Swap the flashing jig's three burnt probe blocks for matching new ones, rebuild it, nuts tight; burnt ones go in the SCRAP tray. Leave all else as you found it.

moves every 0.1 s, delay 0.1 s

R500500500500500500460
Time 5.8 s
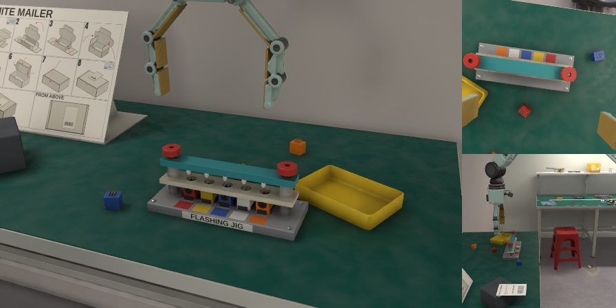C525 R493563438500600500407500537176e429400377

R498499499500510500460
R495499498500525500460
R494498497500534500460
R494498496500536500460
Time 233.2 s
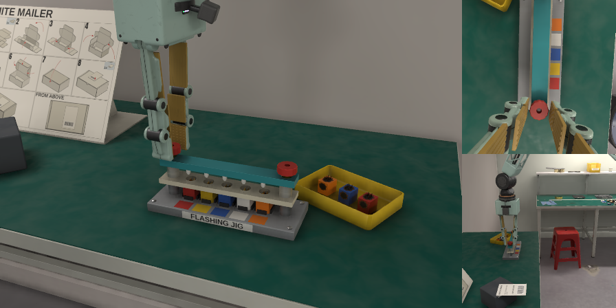C525 R476576429500600500461500408036e425398378

R500500500500461500500
R500500500500461500500
R500500500500460500500
R500499500500460500500
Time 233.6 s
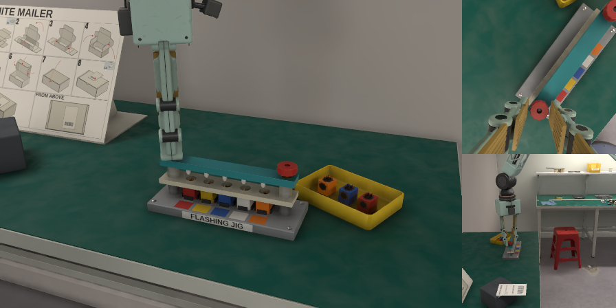C525 R476576429500600500520500402036e425398377

R500500500500465500500
R500500499500479501500
hold
R500500500500500500500
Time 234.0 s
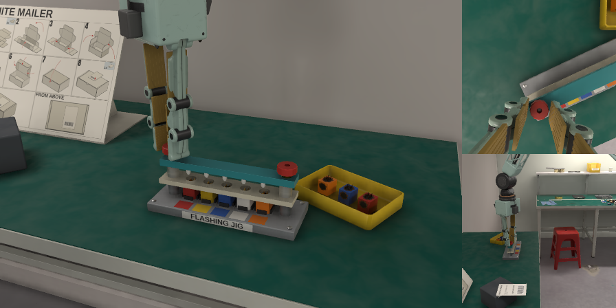C525 R476576428500600500558500419036e425398377

R500500501
hold
R500500500500500500489
R500500500500501500500
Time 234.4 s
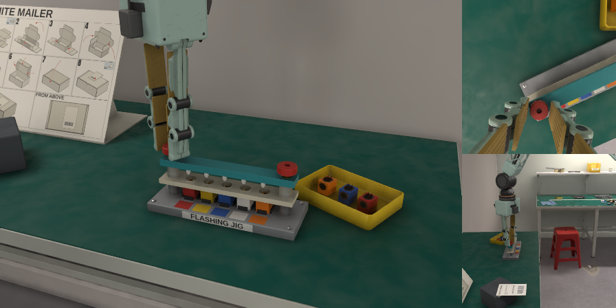C525 R476576429500600500558500419036e425398377

R500500500500506500500
R500500500500521500500
R500500500500535500500
R500500500500540500496
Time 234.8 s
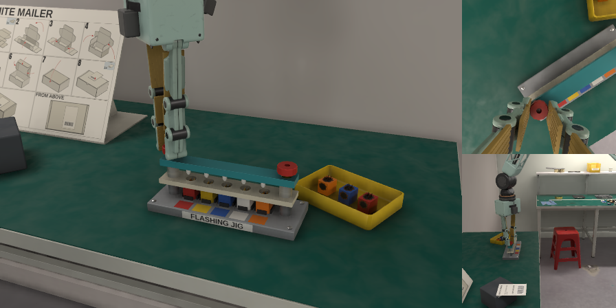C525 R476576429500600500539500408028e425398377

R500500500500540500500
R500500500500539500500
R500500500500539500500
R500500500500539500500
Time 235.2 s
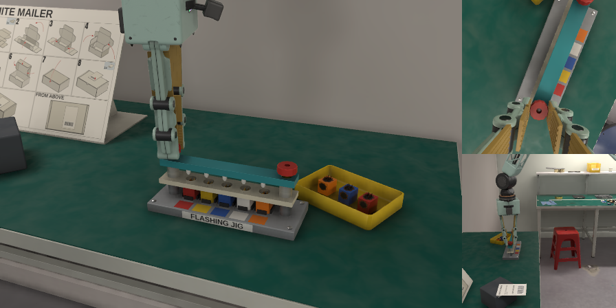C525 R476576429500600500479500402028e425398377

R500500500500540500500
R500500500500540500500
R500500500500540500500
R500500500500539500500
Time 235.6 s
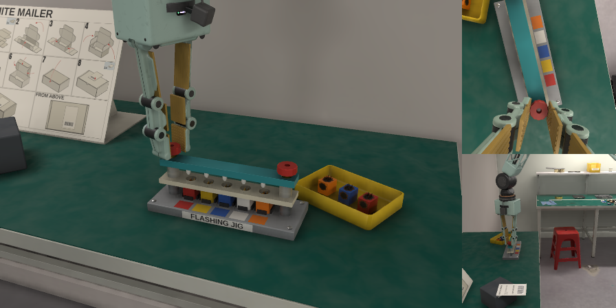C525 R476576429500600500427500432028e425398377

R500500500500539500500
R500500500500540500500
R500500500500540500500
R500500500500539500500
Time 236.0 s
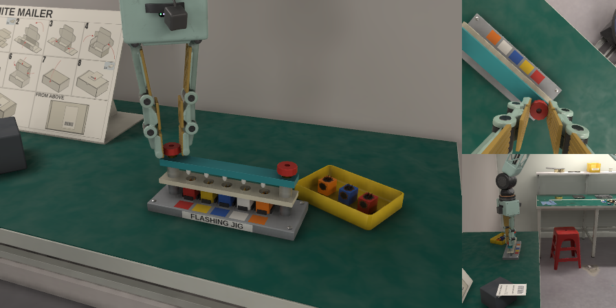C525 R476576429500600500401500486028e425398377

R500500500500539500500
R500500500500540500500
R500500500500540500500
R500500500500539500500
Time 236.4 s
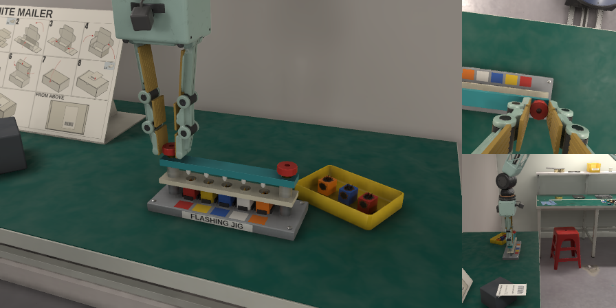C525 R476576429500600500410500545028e425398377

R500500500500539500500
R500500500500539500500
R500500500500540500500
R500500500500540500500
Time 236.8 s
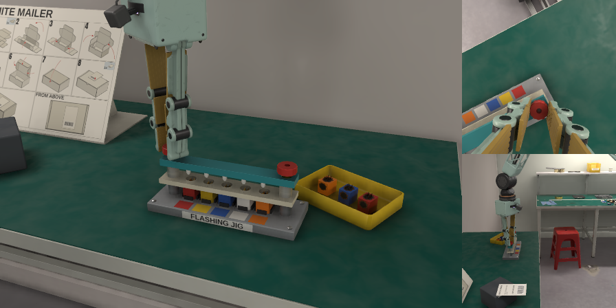C525 R476576429500600500451500587028e425398377

R499500500500540500500
R499500500500539500500
R500500500500539500500
R500500500500539500500
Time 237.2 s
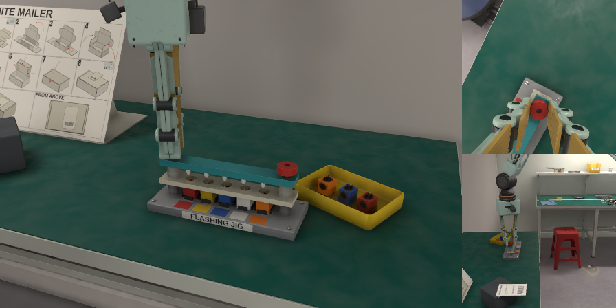C525 R476576429500600500510500599028e425398377

R500500500500540501500
R499500500500540501500
R500500500500540500500
R499500500500539500500
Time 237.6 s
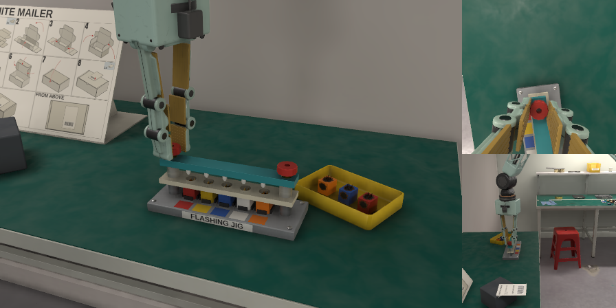C525 R476576428500600500565500576028e425398377

R500500500500539500500
R500500500500540500500
R500500500500540500500
R500500500500539500500
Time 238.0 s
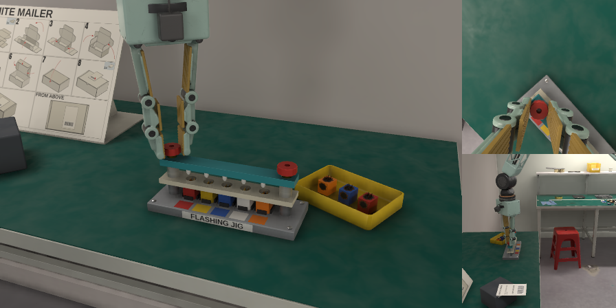C525 R476576428500600500597500525028e425398377

R500500500500539500500
R500500500500540500500
R500500500500540500500
R500500500500534500500
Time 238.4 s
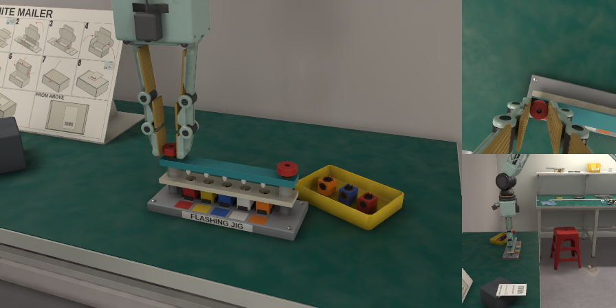C525 R476576428500600500594500465028e425398378

R500500500500519500500
hold
hold
R500500500500499500510
R500500500500495500508
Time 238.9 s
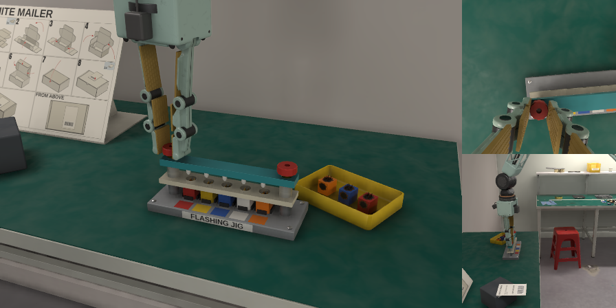C525 R476576428500600500583500444028e425398378

R500500500500481500500
R500500500500467500500
R500500500500461500500
R500500500500460500500
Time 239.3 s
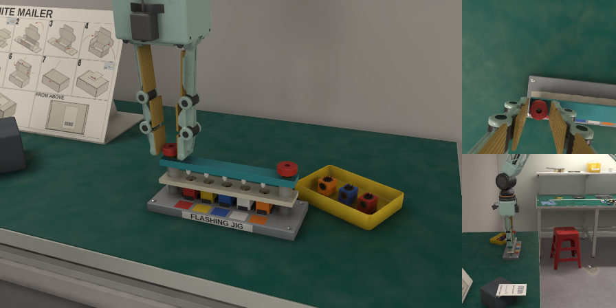C525 R476576428500600500595500468036e425398378

R500500500500460500500
R500500500500460500500
R500500500500460500500
R500500500500461500500
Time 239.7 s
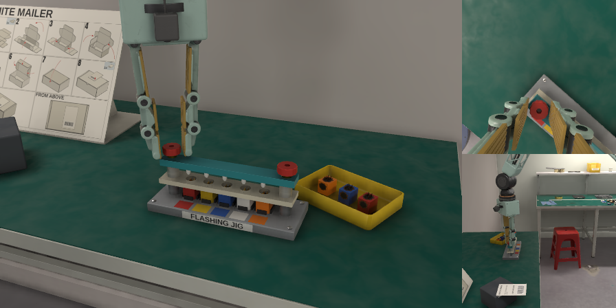C525 R476576429500600500596500529036e425398378

R500500500500461500500
R500500500500460500500
R500500500500460501500
R500500500500461501500
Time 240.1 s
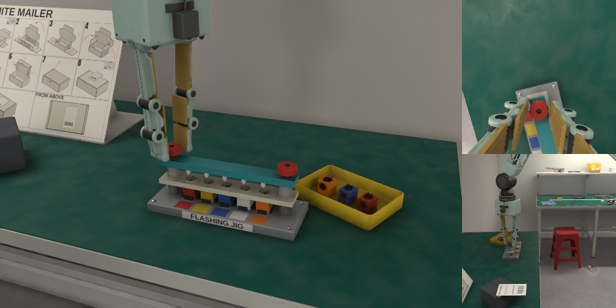C525 R476576429500600500562500578036e425398377

R500500500500461500500
R500500500500460500500
R500500500500460500500
R500500500500461500500
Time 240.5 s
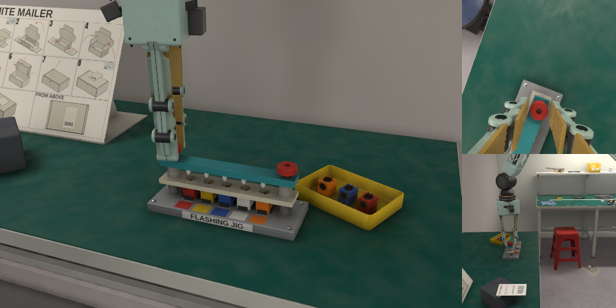C525 R476576429500600500507500600036e425398377

R500499500500461500500
R500500500500461500500
R500500500500461500500
R500500500500460500500
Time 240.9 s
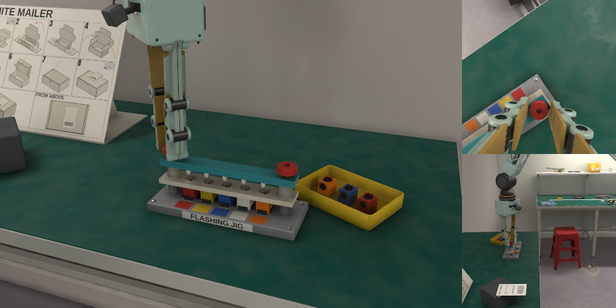C525 R476576429500600500449500586036e425398377

R500500500500460500500
R500500500500461500500
R500500500500461500500
R500500500500460500500
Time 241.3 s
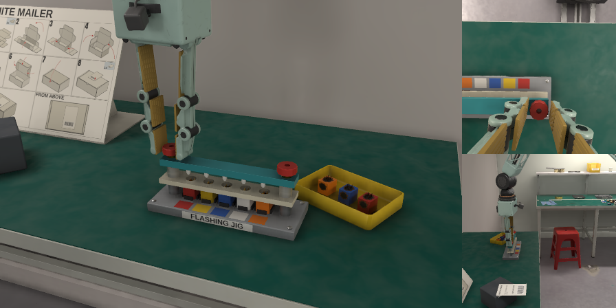C525 R476576429500600500406500534036e425398377

R500500500500460500500
R500500500500461500500
R500500500500461500500
R500500500500460500500
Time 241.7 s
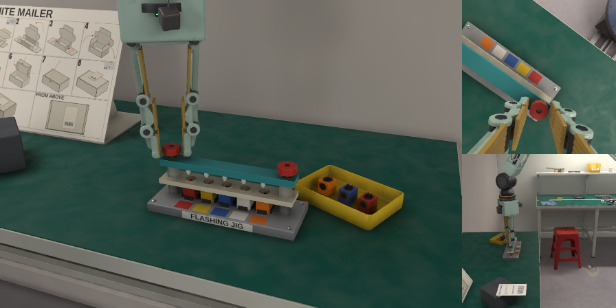C525 R476576429500600500402500482036e425398377

R500500500500460500500
R500500500500461500500
R500500500500461500500
R500500500500461500500
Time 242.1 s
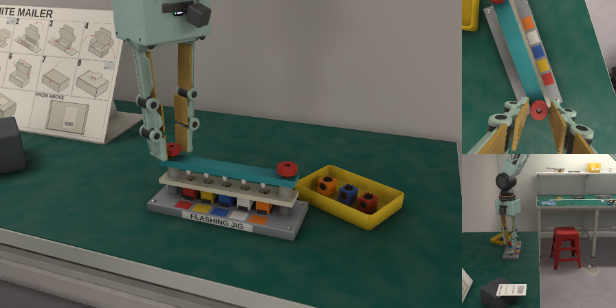C525 R476576429500600500430500429036e425398377

R500500500500461500500
R500500500500460500500
R500500500500460500500
R500500500500461500500
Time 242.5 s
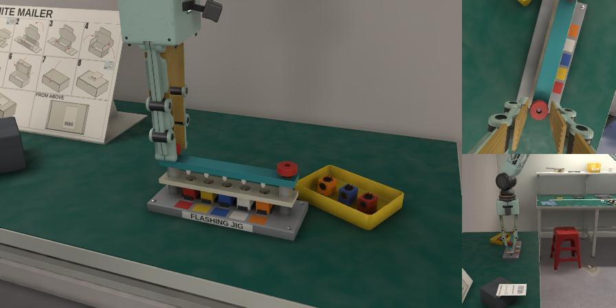C525 R476576429500600500483500402036e425398377

R500500500500461500500
R500500500500460500500
R500500500500464500500
R500500500500479500500
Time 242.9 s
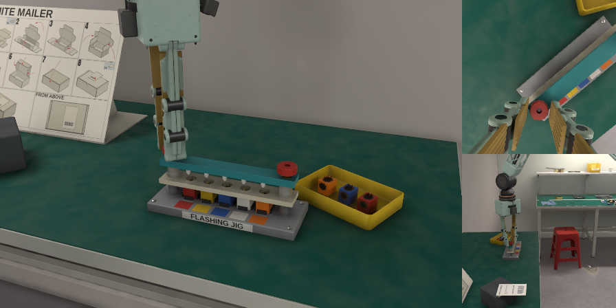C525 R476576429500600500542500409036e425398377

hold
hold
R500500500500500500489
R500500500500501500500
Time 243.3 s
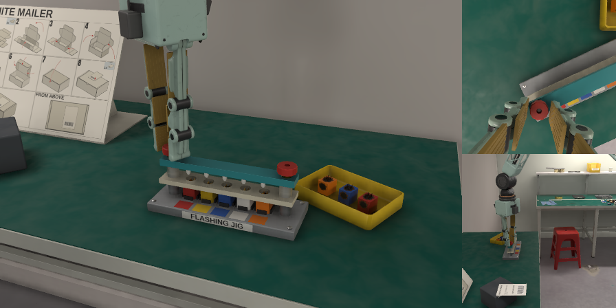C525 R476576429500600500558500419036e425398377

R500500500500505500500
R500500500500519500500
R500500500500534500500
R500500500500540500496
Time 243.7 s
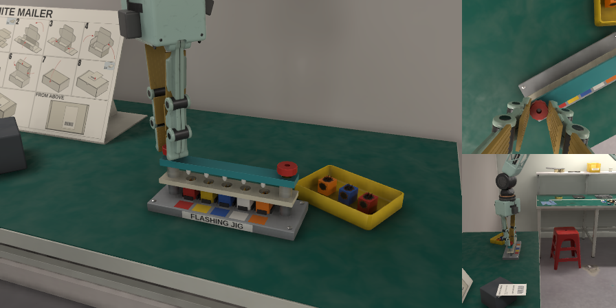C525 R476576429500600500547500412028e425398377

R500500500500540500500
R500500500500539500500
R500500500500540500500
R500500500500540500500
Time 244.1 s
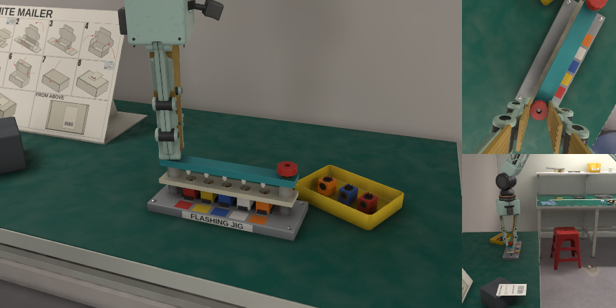C525 R476576429500600500489500401028e425398377

R500500500500540500500
R500500500500539500500
R500500500500539500500
R500500500500540500500
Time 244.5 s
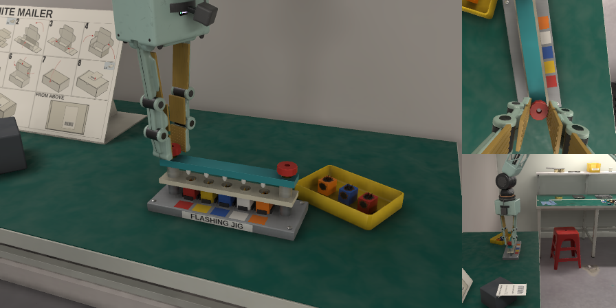C525 R476576429500600500434500425028e425398377

R500500500500540500500
R500500500500539500500
R500500500500539500500
R500500500500540500500
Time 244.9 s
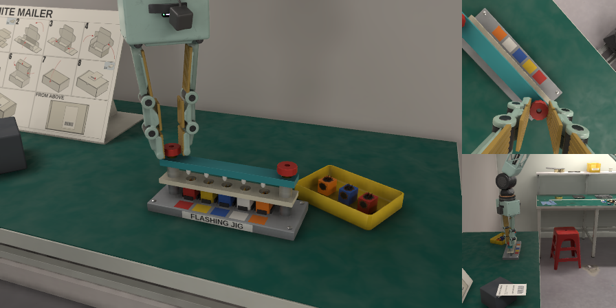C525 R476576429500600500403500476028e425398377

R500500500500540500500
R500500500500539500500
R500500500500539500500
R500500500500540500500
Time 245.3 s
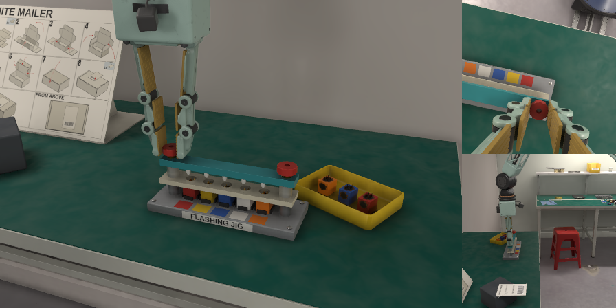C525 R476576429500600500407500536028e425398377

R500500500500540500500
R500500500500539500500
R500500500500539500500
R500500500500540500500
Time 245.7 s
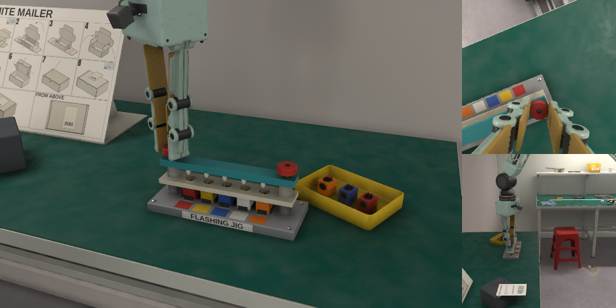C525 R476576429500600500444500583028e425398377

R500500500500540500500
R500500500500540500500
R500500500500539500500
R500500500500539500500
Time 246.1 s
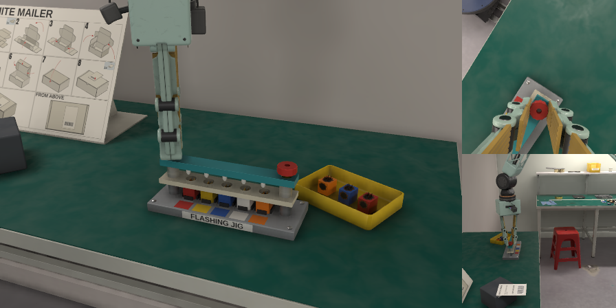C525 R476576429500600500502500600028e425398377

R500500500500539500500
R500500500500540500500
R500500500500540500500
R500500500500539500500
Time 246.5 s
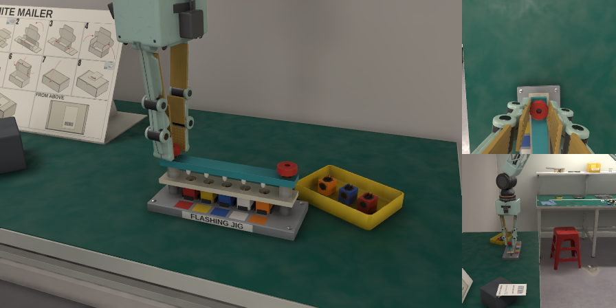C525 R476576429500600500558500581028e425398377

R500500500500539500500
R500500500500539500500
R500500500500540500500
R500500500500540501500
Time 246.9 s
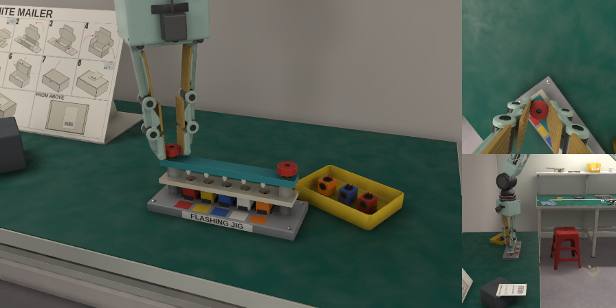C525 R476576429500600500594500534028e425398377

R500500500500540501500
R500500500500539500500
R500500500500539500500
R500500500500536501500
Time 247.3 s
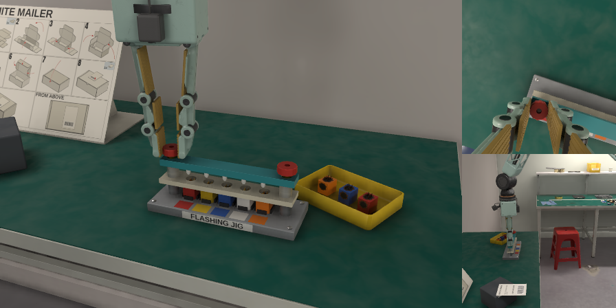C525 R476576429500600500597500474028e425398378

R500500500500521500500
hold
R500500500500501500500
hold
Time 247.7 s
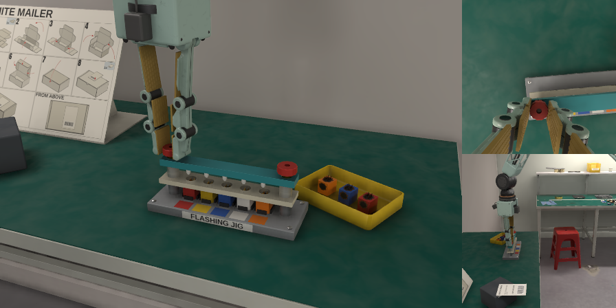C525 R476576429500600500583500444028e425398378

hold
R500500500500499500510
R500500500500495500507
R500500500500481500500
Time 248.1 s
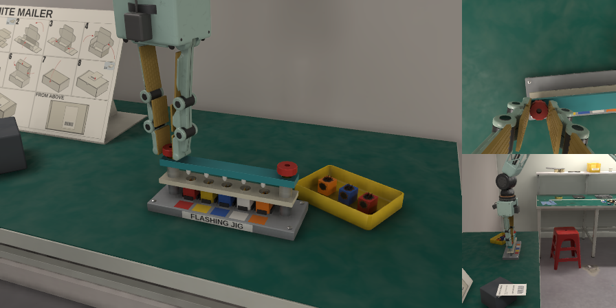C525 R476576429500600500583500444028e425398378

R500500500500466500500
R500500500500460500500
R500500500500460500500
R500500500500461500500
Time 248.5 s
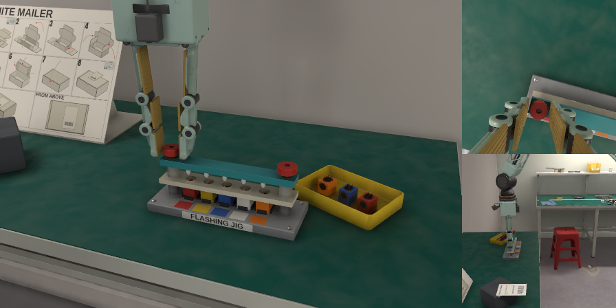C525 R476576429500600500599500483035e425398378

R500500500500461500500
R500500500500460500500
R500500500500460500500
R500500500500460500500
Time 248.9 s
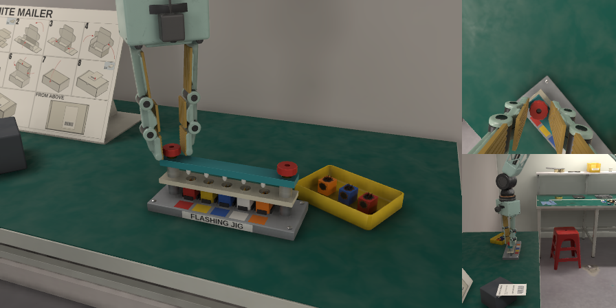C525 R476576429500600500590500543035e425398377

R500500500500461500500
R500500500500461500500
R500500500500461500500
R500500500500460500500
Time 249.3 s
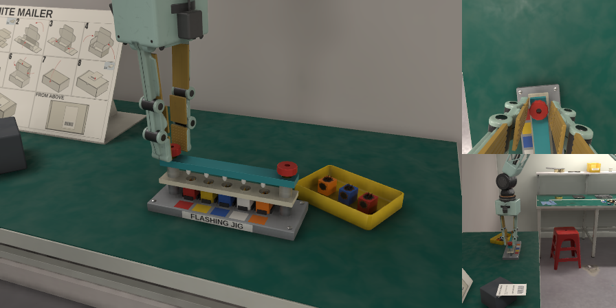C525 R476576429500600500550500587036e425398377

R500500500499460500500
R500500500499461500500
R500500500500461500500
R500500500500460500500
